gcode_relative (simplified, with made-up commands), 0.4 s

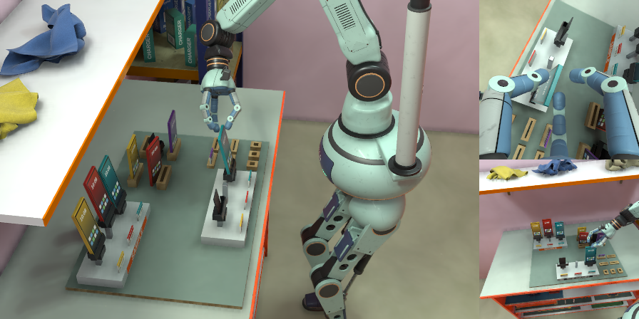R 417 110 231, 6 74 -67, 95 -25 -19, 31, tips 0 -23 147, 20 12 147, -21 12 146. Base. Camera 514 1472 1231, -9 -77 -63, -99 11 0

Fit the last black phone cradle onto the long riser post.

G91 G1 X10.2 Y-6.8 Z11.7 A-2.1 B3.6 C-5.7 S31.1
